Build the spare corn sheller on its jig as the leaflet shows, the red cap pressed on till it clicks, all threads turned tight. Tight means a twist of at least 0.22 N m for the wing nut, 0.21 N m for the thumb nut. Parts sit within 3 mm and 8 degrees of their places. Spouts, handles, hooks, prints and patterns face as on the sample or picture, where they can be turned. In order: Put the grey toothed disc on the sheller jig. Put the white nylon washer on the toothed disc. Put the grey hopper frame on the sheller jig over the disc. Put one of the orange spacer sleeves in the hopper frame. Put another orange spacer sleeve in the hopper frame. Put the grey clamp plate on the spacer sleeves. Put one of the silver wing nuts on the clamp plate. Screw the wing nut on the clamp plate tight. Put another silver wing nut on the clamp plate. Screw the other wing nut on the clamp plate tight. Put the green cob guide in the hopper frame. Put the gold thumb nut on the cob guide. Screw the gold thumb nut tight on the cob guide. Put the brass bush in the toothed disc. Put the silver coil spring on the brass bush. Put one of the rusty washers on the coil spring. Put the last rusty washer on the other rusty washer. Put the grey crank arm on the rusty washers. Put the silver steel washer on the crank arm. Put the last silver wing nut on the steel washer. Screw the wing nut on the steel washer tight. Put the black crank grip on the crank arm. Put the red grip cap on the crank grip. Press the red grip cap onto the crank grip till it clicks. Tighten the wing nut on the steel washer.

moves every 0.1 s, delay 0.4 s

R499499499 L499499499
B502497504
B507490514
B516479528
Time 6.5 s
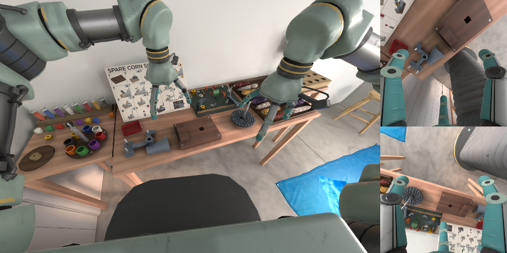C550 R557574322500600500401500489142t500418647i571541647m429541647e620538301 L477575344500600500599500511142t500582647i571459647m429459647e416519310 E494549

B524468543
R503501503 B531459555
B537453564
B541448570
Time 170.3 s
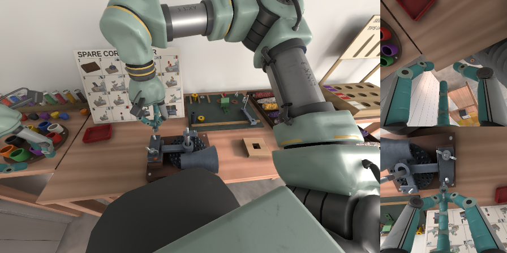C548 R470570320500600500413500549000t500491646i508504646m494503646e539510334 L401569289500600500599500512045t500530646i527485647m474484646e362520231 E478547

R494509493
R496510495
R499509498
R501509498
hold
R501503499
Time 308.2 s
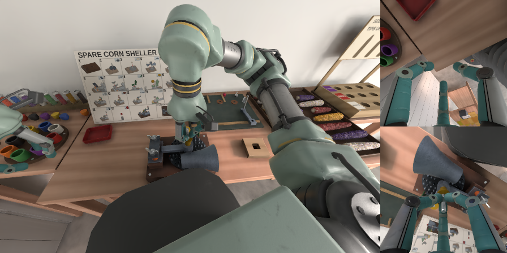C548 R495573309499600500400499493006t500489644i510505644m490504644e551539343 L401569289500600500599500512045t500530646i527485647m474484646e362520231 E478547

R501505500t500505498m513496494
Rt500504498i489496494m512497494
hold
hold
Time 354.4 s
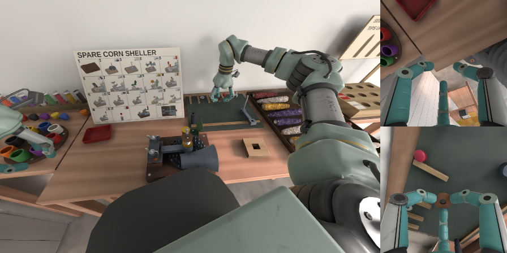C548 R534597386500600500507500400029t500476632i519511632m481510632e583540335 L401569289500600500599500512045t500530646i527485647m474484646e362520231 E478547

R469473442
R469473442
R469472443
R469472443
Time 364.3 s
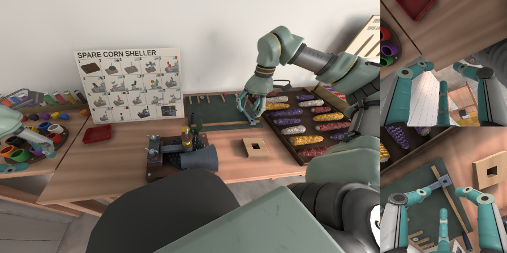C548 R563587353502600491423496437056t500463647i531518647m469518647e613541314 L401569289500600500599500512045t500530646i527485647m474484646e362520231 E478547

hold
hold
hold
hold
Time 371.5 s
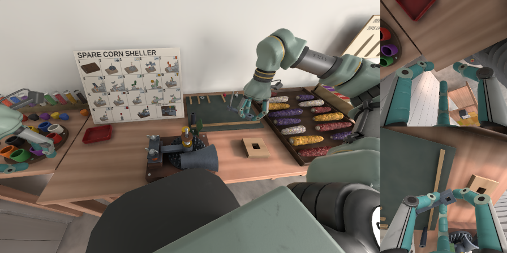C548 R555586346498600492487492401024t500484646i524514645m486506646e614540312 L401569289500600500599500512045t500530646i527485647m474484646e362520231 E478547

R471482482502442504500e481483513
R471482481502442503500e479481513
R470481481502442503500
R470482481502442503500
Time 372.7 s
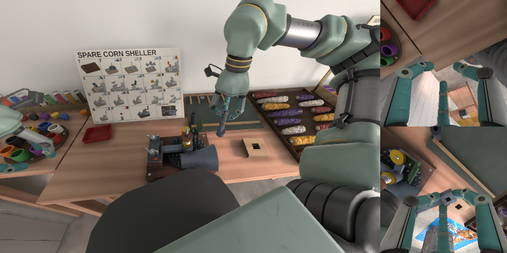C548 R526570329499600496597502524024t500484646i524514645m486506647e595523325 L401569289500600500599500512045t500530646i527485647m474484646e362520231 E478547

R471482482501442501500
R471482481501442501500
R471482482501442501500
R473484482501445500500e468481500
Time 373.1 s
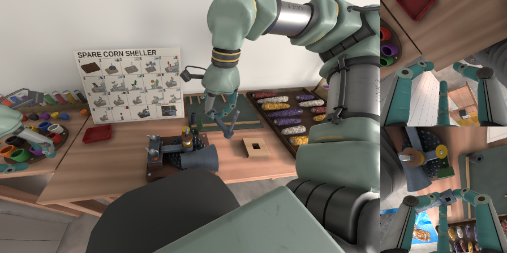C548 R516565323500600498560502580024t500484646i524514645m486506647e584516328 L401569289500600500599500512045t500530646i527485647m474484646e362520231 E478547

R476486485501450500500e472483499
R483495488501464500500
R490503493500478500500
R497506496i474482485m527483479
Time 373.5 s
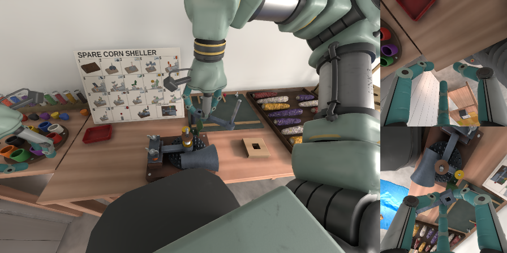C548 R505559316500600499488501599024t500484646i524514645m486506647e574509329 L401569289500600500599500512045t500530646i527485647m474484646e362520231 E478547

hold
R501500499500499500500
hold
hold
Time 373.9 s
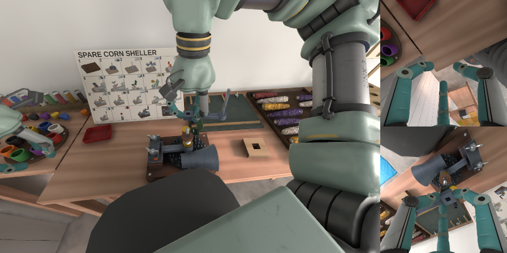C548 R498556312500600500444500583024t500484646i524514645m486506646e566505329 L401569289500600500599500512045t500530646i527485647m474484646e362520231 E478547

hold
hold
hold
hold
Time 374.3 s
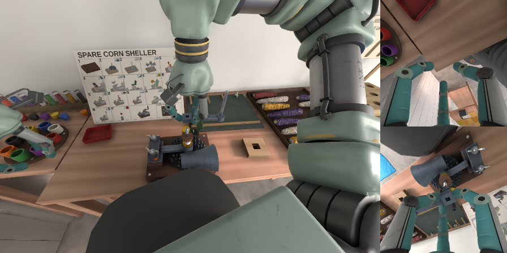C548 R498558312500600500441500581024t500484646i524514645m486506646e565506330 L401569289500600500599500512045t500530646i527485647m474484646e362520231 E478547

R502499499
hold
hold
hold
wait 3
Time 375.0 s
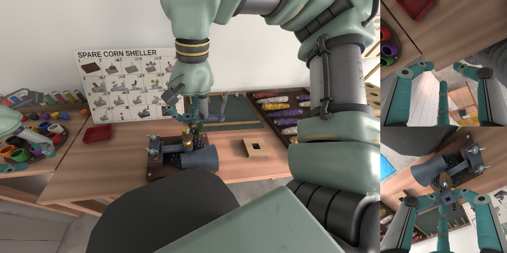C548 R498558312500600500441500581024t500484646i524514645m486506646e566506330 L401569289500600500599500512045t500530646i527485647m474484646e362520231 E478547

R500504495501500498500
R499509491501500497500
R499512490502500497500
R499511492501500498500
R500510495
R501509498
R501506499
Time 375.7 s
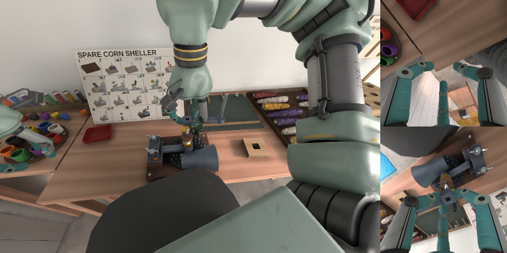C548 R498560311502600501441501581024t500484646i524514645m486506646e564506330 L401569289500600500599500512045t500530646i527485647m474484646e362520231 E478547

hold
R501500499
hold
hold
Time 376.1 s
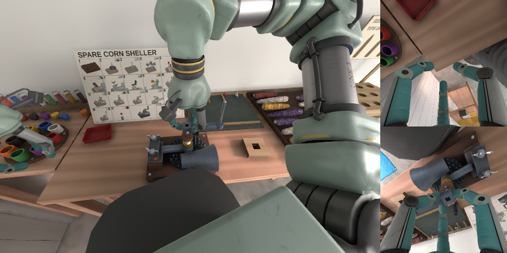C548 R498563309503600501441501581024t500484646i524514645m486506646e562508331 L401569289500600500599500512045t500530646i527485647m474484646e362520231 E478547

R501503499
R501508499m526482479
R501511499
R501510499
R501508499
R501506499
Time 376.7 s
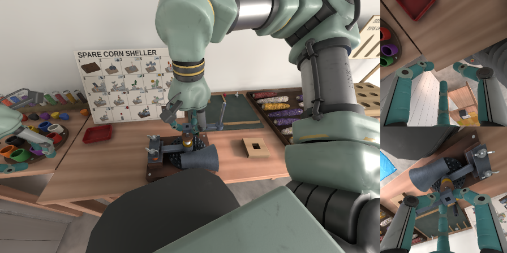C548 R498565309503600501441501581024t500484646i524514645m486506646e562508332 L401569289500600500599500512045t500530646i527485647m474484646e362520231 E478547

hold
hold
R501499499
Ri475482486
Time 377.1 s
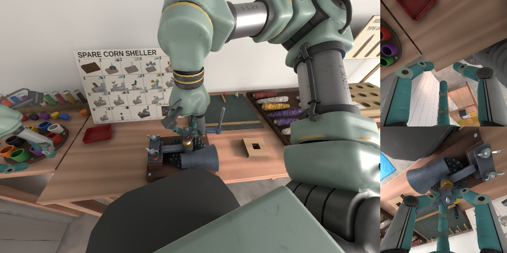C548 R498569309503600501441501581024t500484646i524514645m486506646e562511333 L401569289500600500599500512045t500530646i527485647m474484646e362520231 E478547

hold
hold
R501501499
R501503499
R501504499
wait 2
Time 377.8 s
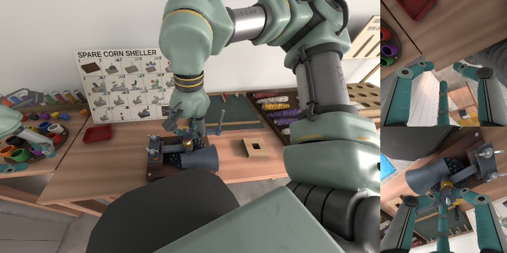C548 R498570309503600501441501581024t500484646i524514645m486506646e561511334 L401569289500600500599500512045t500530646i527485647m474484646e362520231 E478547

hold
Rt499518490i479485489m522485484
Rt499511495i485488494m517489489
Rt500486506i506501505m491505504
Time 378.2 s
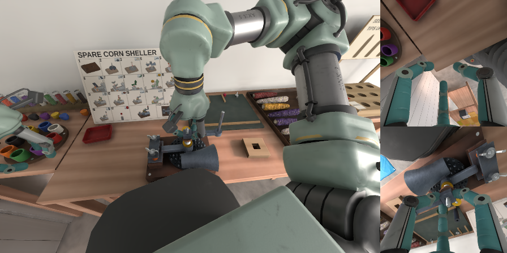C548 R498571309503600501441501581024t500484646i524514645m486506646e561512334 L401569289500600500599500512045t500530646i527485647m474484646e362520231 E478547

Rt500457506i532518506m463523506
Rt500441500i537522503m454530503
Rt500456496i536523496m455529495
Rt500477495i522514494m472517493
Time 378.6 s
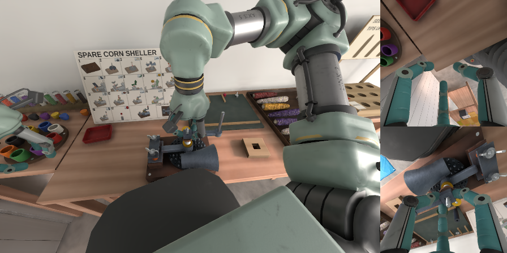C548 R498571309503600501441501581025t500482646i524513646m486505647e561512334 L401569289500600500599500512045t500530646i527485647m474484646e362520231 E478547

Rt500490497
hold
Rt500496499
hold
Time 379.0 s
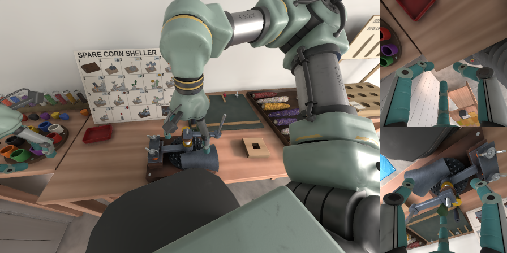C548 R498571309503600501441501581131t500425649i563536649m438535650e561512334 L401569289500600500599500512045t500530646i527485647m474484646e362520231 E478547

R501495500t500511500i493496500m507497500
R501485500t500513500i489494500m511494500
R501471499t500511500i490494500m510495500
R501456499t500507500i490494500m509495500
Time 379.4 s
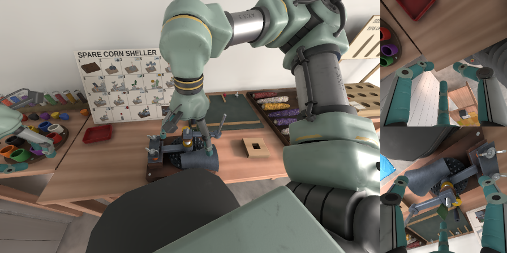C548 R498571309503600501441501581142t500418647i571541646m429540647e561512334 L401569289500600500599500512045t500530646i527485647m474484646e362520231 E478547

R501444499t500506500i490494500m509495500
R501436499t500505500i490494500m509494500
R501432499t500506500i490494500m509495500
R500431499t500507500i490494500m510494500
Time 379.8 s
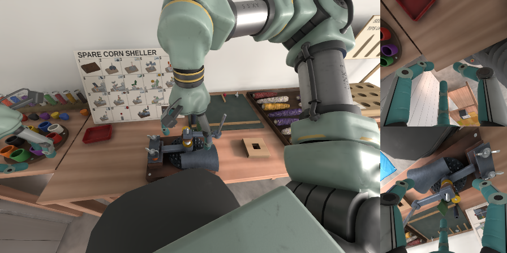C548 R498566309503600501441501581123t500430647i560534647m440535647e562510333 L401569289500600500599500512045t500530646i527485647m474484646e362520231 E478547

R502433499t500508500i490494500m510495500
R504437500500501500500t500508500i490494496m510494499
R509445503500503500500t500508500i490494492m510494494
R515457507501505500500t500509499i489494487m510494490
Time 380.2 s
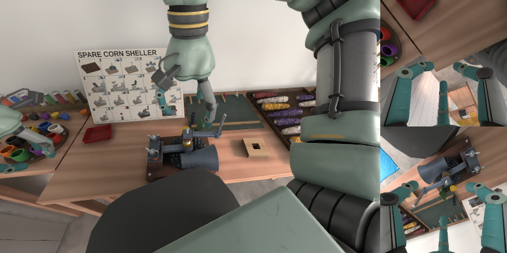C548 R498545310503600501441501581099t500438647i547527647m451528647e563499326 L401569289500600500599500512045t500530646i527485647m474484646e362520231 E478547

R524473512501508500500t500508500i490494490m511494488
R532489517501511500500t500511493i490495494m510494491
R541505522500513501500t500512490i491495498m509495495
R548517526500515501500t500512487i490494499m508495498
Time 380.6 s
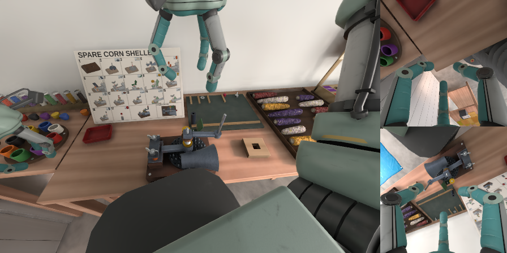C548 R499525310503600501443501582072t500449647i534519641m465520643e564488316 L401569289500600500599500512045t500530646i527485647m474484646e362520232 E478547

R552526528500517501500t500511492i489494500m511494500
R554530529501518500500t500509496i490494500m510494500
R552531530501518500500t500507499i495497500m509495500
R550531531501518500500t500505500i497498500m505497500
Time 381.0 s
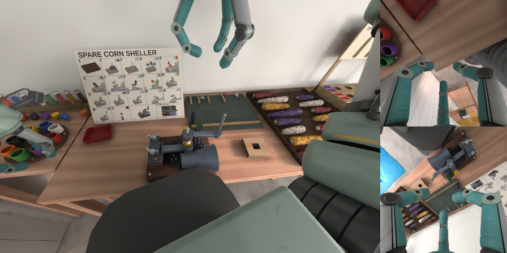C548 R510521316503600501453500588043t500463639i522512633m477513633e572486312 L401569289500600500599500512045t500530646i527485647m474484646e362520232 E478547

R544532533500519500500t500504500
R538534535500520500500t500510500
R531536539500521500500t500503499i497499498m502499498
R524537542501521500500t500506496i492495494m508495494
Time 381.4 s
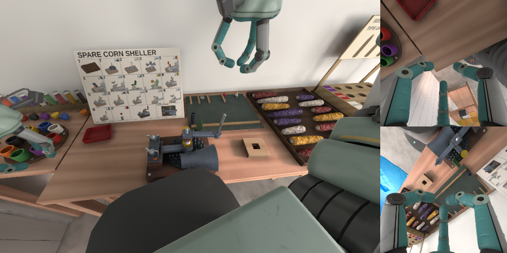C548 R527531326502600501472500596020t500475633i512507633m488507633e588496312 L401569289500600500599500512045t500530646i527485647m474484646e362520231 E478547

R518538545501522500500t500505500i500500499m501500500
R512538546501522500500t500504501i502501502m498501502
R508538547501523501500t500503502
R502538548501522501500t500502498i497498498m503498497
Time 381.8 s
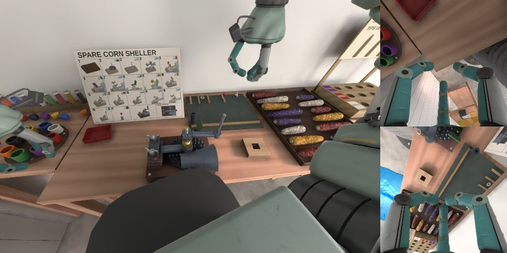C548 R538542337502600500492500600012t500482633i510506633m490506633e599506313 L401569289500600500599500512045t500530646i527485647m474484646e362520231 E478547

R496537547501522501500t500502500i501501500m499501500
R489536547501521500500
R481534546501520500500
R473532546501519500500
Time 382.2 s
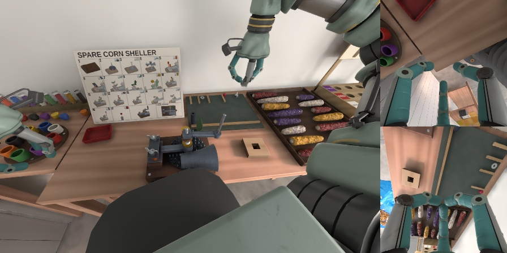C548 R543557355501600500521500598008t500487632i509505632m490505632e600515317 L401569289500600500599500512045t500530646i527485647m474484646e362520231 E478547

R467531546501518501500
R463530545501518501500
R461530545501518501500
R460530545501518500500
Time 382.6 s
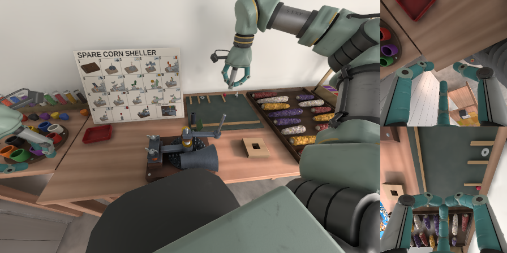C548 R539569371501600500544500590008t500488632i510506632m490506632e593521325 L401569289500600500599500512045t500530646i527485647m474484646e362520231 E478547

R461529544501517501500
R464527541501516501500
R471524533501513501500
R480522521501509500500
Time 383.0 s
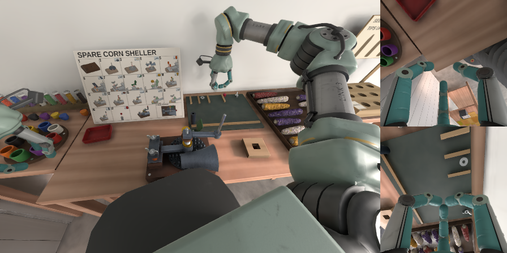C548 R527580387501600500563500578008t500488632i510506632m490506632e578526334 L401569289500600500599500512045t500530646i527485647m474484646e362520231 E478547

R489517510
R496510503
hold
hold
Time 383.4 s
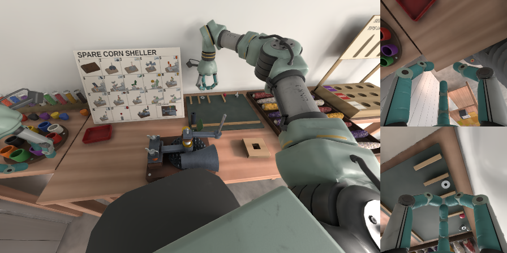C548 R516590400500600499576500566008t500488632i510506632m490506632e558532341 L401569289500600500599500512045t500530646i527485647m474484646e362520231 E478547

hold
hold
hold
hold
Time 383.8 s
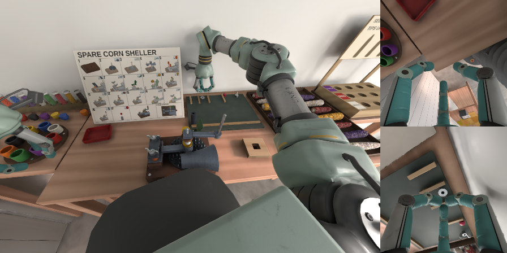C548 R514593402500600500577500564008t500488632i510506632m490506632e552536342 L401569289500600500599500512045t500530646i527485647m474484646e362520231 E478547

hold
hold
R501498498
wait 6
Rt500507506i494496501m506496501
hold
Rt500507505i494496501m506496501
Rt500507501i494496500m506496500
Rt500506500i494496500m506496500
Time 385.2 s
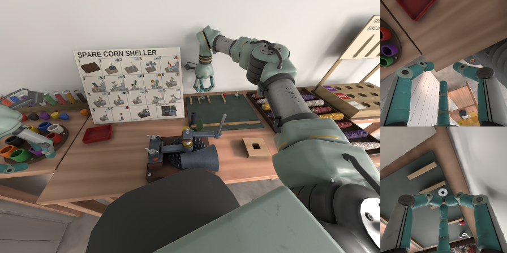C548 R514593402500600500577500564008t500489633i510506632m490506632e552535342 L401569289500600500599500512045t500530646i527485647m474484646e362520231 E478547

Rt500505499i494496500m506496500
Ri494496500m506496500
Rt500505498i494496500m506496500
Rt500504498i495497500m505497500
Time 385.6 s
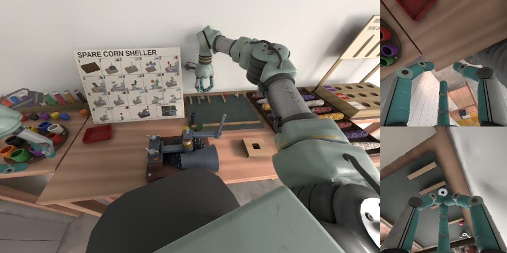C548 R514593402500600500577500564000t500494641i507504636m493504636e552535342 L401569289500600500599500512045t500530646i527485647m474484646e362520231 E478547

Rt500503500i496498501m504498501
Rt500501501i497499501m503498501
Rt500500502i498499502m502499502
Ri499500502m500500502
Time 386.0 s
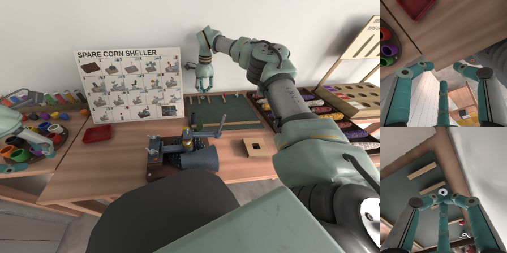C548 R514593402500600500577500564000t500493644i506504641m494504641e552535342 L401569289500600500599500512045t500530646i527485647m474484646e362520231 E478547

Ri500500502m500500502
R501503497m500500501
R502510496
R503516496
R503516496
R502513497500501501500
R501510497
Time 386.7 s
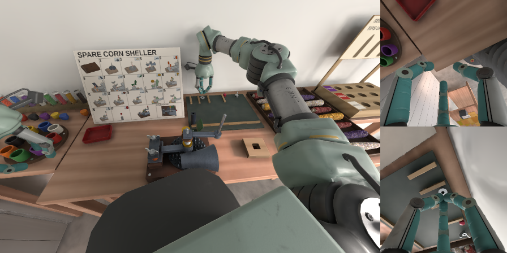C548 R514593402500600500577500564002t500491647i507504647m492504647e552535342 L401569289500600500599500512045t500530646i527485647m474484646e362520231 E478547

R501507498
hold
R501502496
R501502493
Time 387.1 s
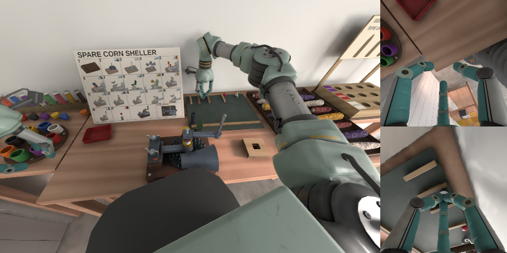C548 R515599401500600500577500564002t500491647i507504647m492504647e555538342 L401569289500600500599500512045t500530646i527485647m474484646e362520231 E478547

R502502489t500501500
R502502486
R503502485
R502502485m500500501
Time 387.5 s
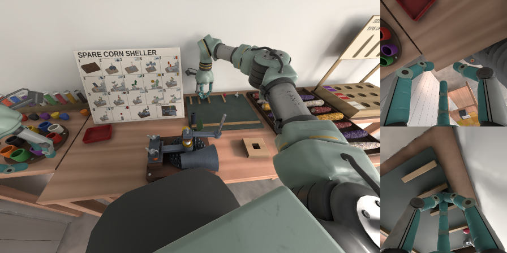C548 R515600401499600500578500563001t500492647i507504647m493504647e556539343 L401569289500600501599500512045t500530646i527485647m474484646e362520231 E478547

R502502486t500501499i499500501
R502502486
R502502486
R503502486i498501500m500500501
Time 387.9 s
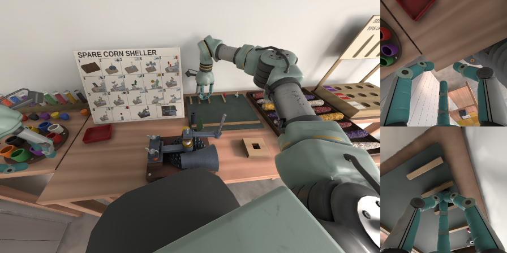C548 R515600397500600500578500563000t500491647i507504646m493504646e560539342 L401569289500600500599500512045t500530646i527485647m474484646e362520231 E478547

R503503486
R503502485i500500499m501500499
R502502485t500501500i501500500
R502502485i502501500
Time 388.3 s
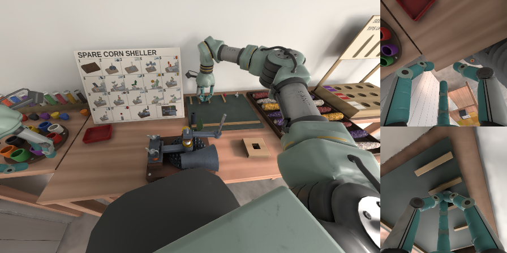C548 R515600393499600501578500563001t500491647i507504647m493504647e564538341 L401569289500600500599500512045t500530646i527485647m474484646e362520231 E478547

R502502488
R502502492
Ri501500502
hold
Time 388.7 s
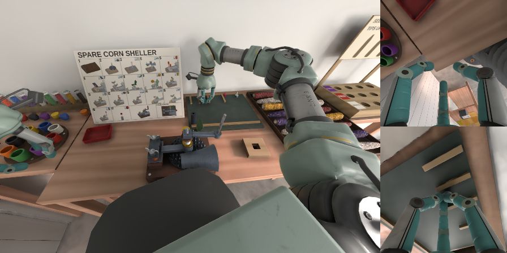C548 R516600389499600500578500563001t500491647i507504646m492504647e568538340 L401569289500600500599500512045t500530646i527485647m474484646e362520231 E478547

R501500498i499499502
R501497498
R501493498i500500502
R500488499i500500501
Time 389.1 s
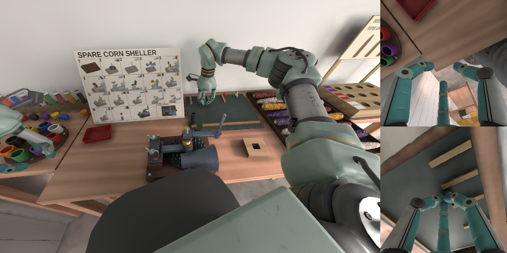C548 R516600386499600500578500563002t500492647i507504646m492505647e570538340 L401569289500600500599500512045t500530646i527485647m474484646e362520231 E478547

R500483499i500500499
R500481499
R501484498
hold
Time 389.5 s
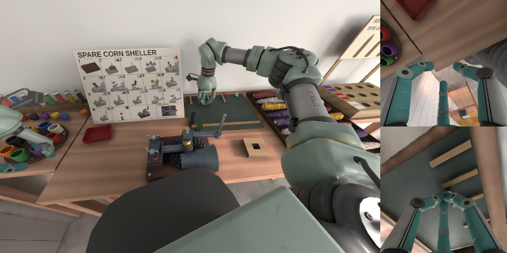C548 R516600386500600500578500563002t500491647i507504648m492505647e570538340 L401569289500600500599500512045t500530646i527485647m474484646e362520231 E478547

R500495499
R500498499i499500499
hold
hold
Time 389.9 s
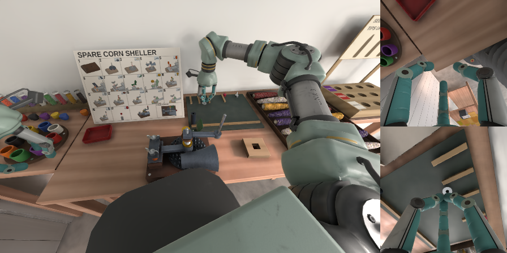C548 R516594386500600500578500563002t500491647i508504648m492505647e570535339 L401569289500600500599500512045t500530646i527485647m474484646e362520231 E478547

Rt500489500i505502494m496502494
Rt500480495i510505486m490505486
Rt500480488
Rt500486487
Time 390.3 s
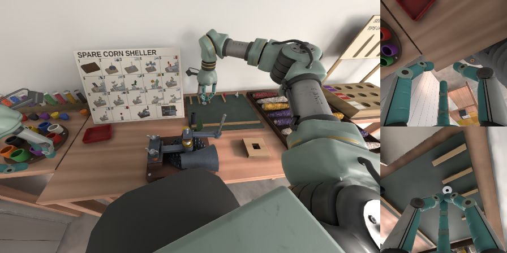C548 R516593386500600500578500563002t500492647i507505647m492505647e570534339 L401569289500600500599500512045t500530646i527485647m474484646e362520231 E478547

Rt500496491
Rt500502496
Rt500504499
Rt500507500
